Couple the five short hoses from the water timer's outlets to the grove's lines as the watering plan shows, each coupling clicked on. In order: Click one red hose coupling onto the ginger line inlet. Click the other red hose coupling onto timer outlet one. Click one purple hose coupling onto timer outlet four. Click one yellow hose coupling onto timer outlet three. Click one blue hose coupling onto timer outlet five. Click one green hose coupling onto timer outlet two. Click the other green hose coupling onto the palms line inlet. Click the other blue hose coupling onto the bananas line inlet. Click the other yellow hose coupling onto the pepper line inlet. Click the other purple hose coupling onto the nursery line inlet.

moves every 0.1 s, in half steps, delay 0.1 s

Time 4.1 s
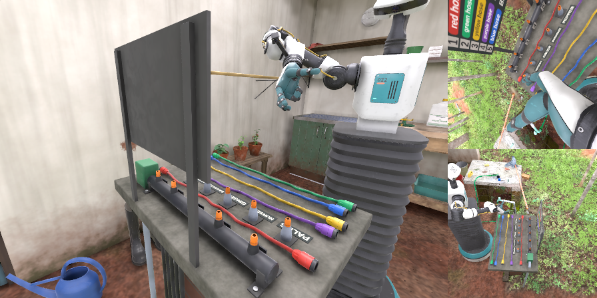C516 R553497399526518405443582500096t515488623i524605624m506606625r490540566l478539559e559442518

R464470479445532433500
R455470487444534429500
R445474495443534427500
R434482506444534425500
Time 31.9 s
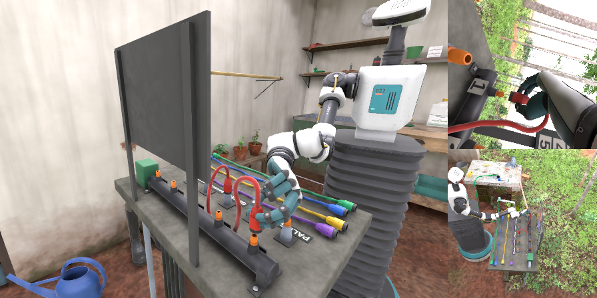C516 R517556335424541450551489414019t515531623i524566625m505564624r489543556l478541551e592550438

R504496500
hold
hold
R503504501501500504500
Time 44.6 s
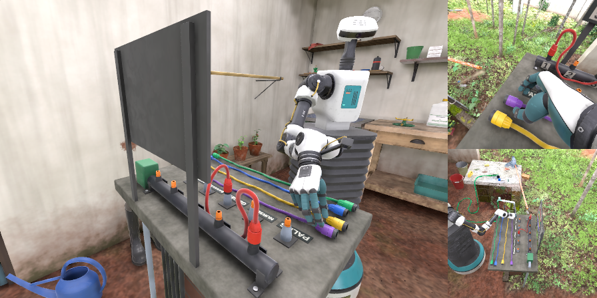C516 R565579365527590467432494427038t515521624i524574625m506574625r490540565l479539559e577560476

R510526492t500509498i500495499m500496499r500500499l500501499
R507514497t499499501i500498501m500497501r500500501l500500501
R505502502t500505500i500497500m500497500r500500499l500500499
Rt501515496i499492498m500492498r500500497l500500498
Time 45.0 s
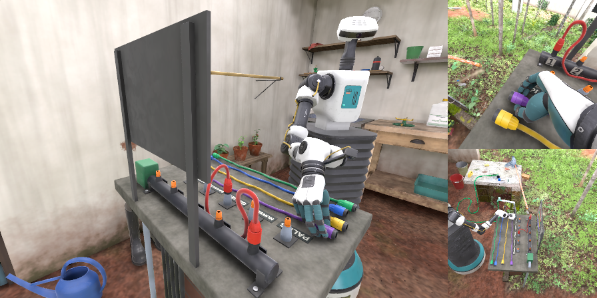C516 R566584363527591467432494427029t515527623i524570625m506571624r490540565l479539559e581561475

Rt503529490i498484496m499486495l501500497
R503496503t503529488i498483495m499485494r500500497
Rt504527489i498482495m500487495r500500497l501501498
Rt504528488m500487495l501500498
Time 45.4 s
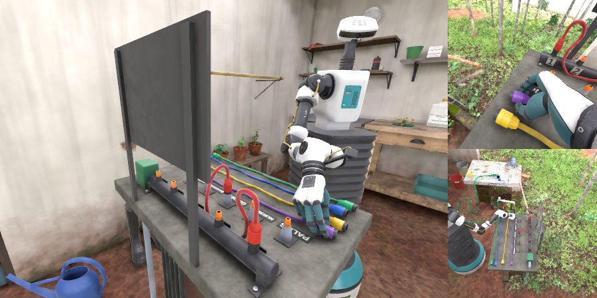C516 R567584363527590467432494427019t515533622i523568625m505566623r490540562l479539556e581561475

R500482504i498482495r500500497l500500498
R498460505t504529487l500500498
R490436512r500501497l500500498
R475420524
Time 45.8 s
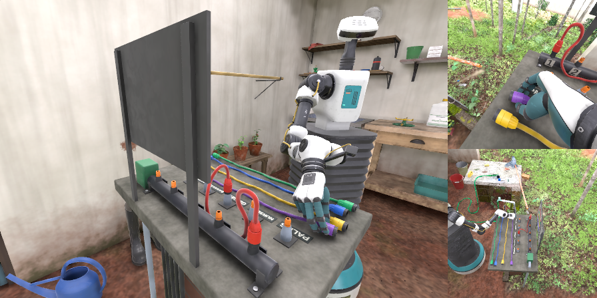C516 R566581363527590467432494427019t515532623i524567625m506565624r490540559l479539554e580560475

R474430527m500487495l500501499
R485462518
Ri497482494r500501499l500501499
R503496501
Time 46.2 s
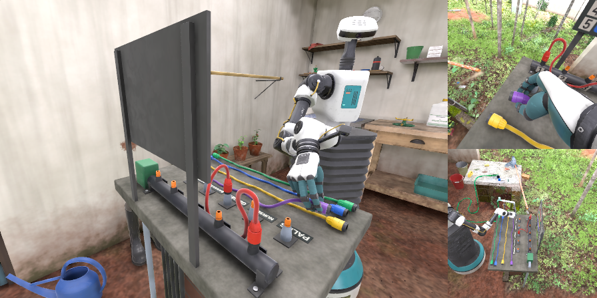C516 R562569367527590467432493427019t515533623i524567625m506566624r490541557l479540552e572558477

hold
Ri498482494r499501499l500501499
hold
R479476508503498509500
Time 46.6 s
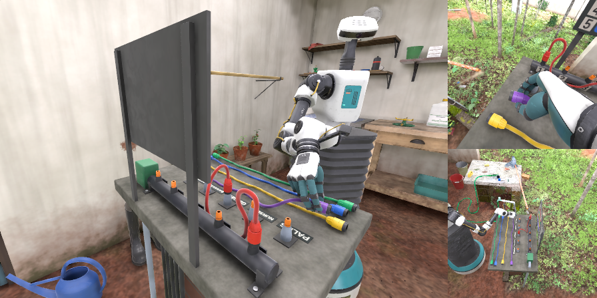C516 R562569367527590467432494427019t515533623i523567625m506565624r490542556l478541551e572557477

R452448514511494524500
R434426518514492533500
R430424520515492535500
R431426521517492534500
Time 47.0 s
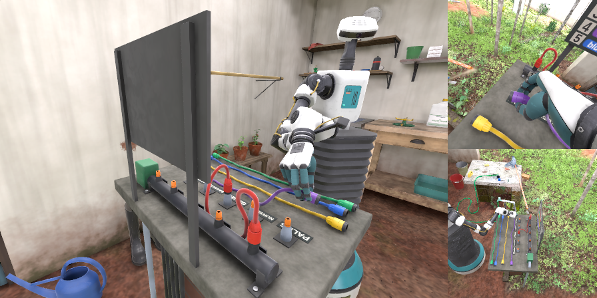C516 R553561369515595473435489425019t515533623i524567625m506565624r490542556l478542551e568553474

R431426521517492534500
R432432519517492534500
R429440520516492537500t505529488r500501500
R427450521516492537500
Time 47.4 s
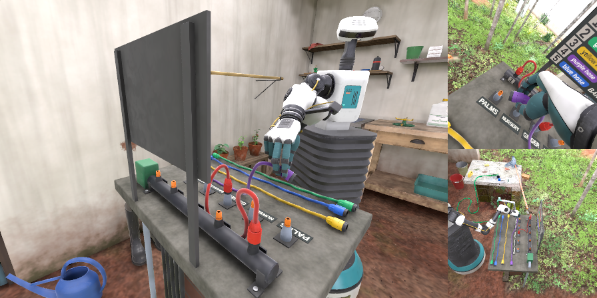C516 R538547373493599485443483419019t515533623i524567625m506565624r490542556l478542551e562545470

R427460521515492535500
R425468522517492534500
R424478524517492534500
R421484523515492535500
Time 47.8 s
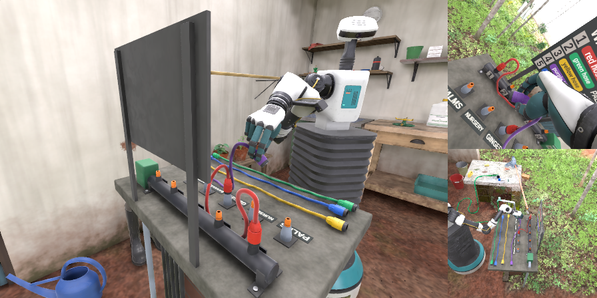C516 R521539377469595495453480414019t515532623i524567625m506565624r490543556l478542551e558540469

R419494524516492537500
R421502523515492535500
R420506526515492535500
R418510526515492535500
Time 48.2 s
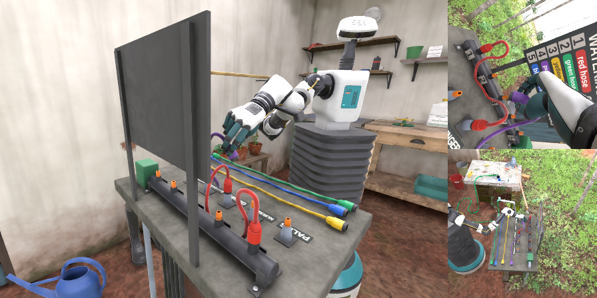C516 R503538382447584503463480409019t515532623i524567625m506565624r490543556l478542551e552537473

R415512525516492537500
R417512524515492535500
R417512524515492535500
R422518525514492533500
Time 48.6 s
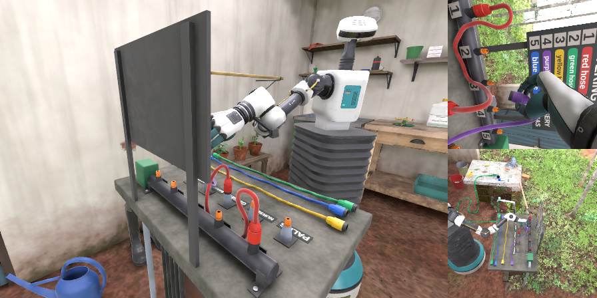C516 R485540387427568508473483405019t515532623i524567625m506565624r490543556l478542551e547536479

R427528523514494531500
R441538518511494524500
R459546511506496517500
R471550509505496513500
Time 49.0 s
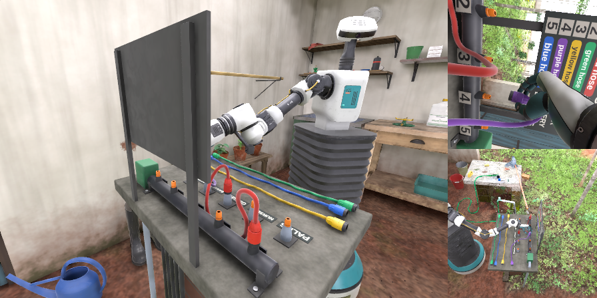C516 R469546391414551510481487403019t515532623i524567625m506565624r490543556l478542551e545536482

R479552506504498511500
R487536505
hold
R501496502
